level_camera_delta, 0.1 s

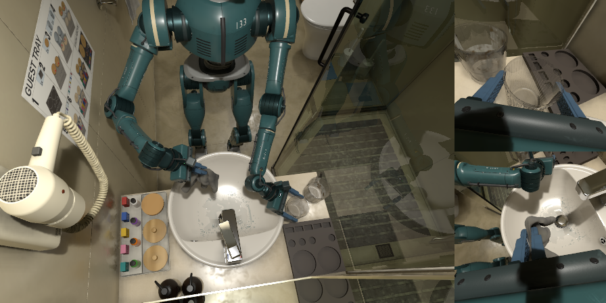R -55 867 329, 65 76 6, -1 8 -100, 6. L 306 1041 245, 83 45 -32, -35 -1 -93, 86. Base. Camera 1912, 3 91 42, 100 -3 0

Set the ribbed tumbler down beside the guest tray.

R500500500500500500496 L501502500500500501509
